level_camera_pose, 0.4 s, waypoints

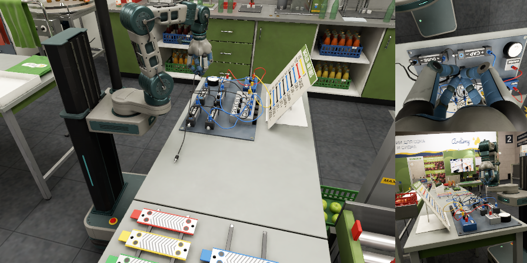R 10 532 1227, 3 100 9, 91 -6 41, 11, tips 0 -20 156, 10 0 152, 0 10 152, -17 0 155. Base. Camera 1584, 0 59 81, 100 1 0
R503633557503600509591494541011t500500500i500500500m500500500r500500500 B500500500

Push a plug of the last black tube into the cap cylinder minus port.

R504641563493598480589515543000t500510495i495500497m500495497r512498494
